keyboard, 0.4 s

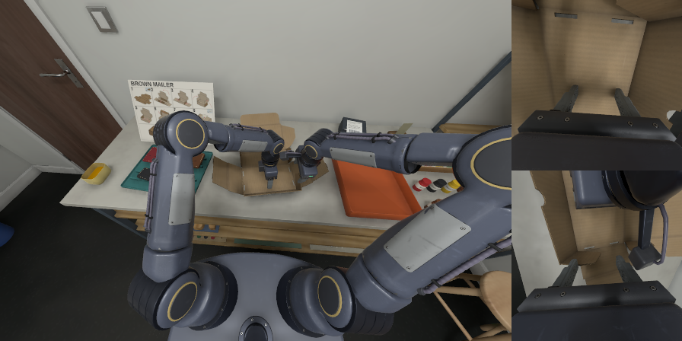R 173 546 418, -3 95 30, -10 -30 95, 72. L 57 635 443, 1 100 0, 11 0 -99, 69. Base. Camera 650, 0 79 61, 100 0 0

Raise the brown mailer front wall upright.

R> a4 f5 w31 i1 x1
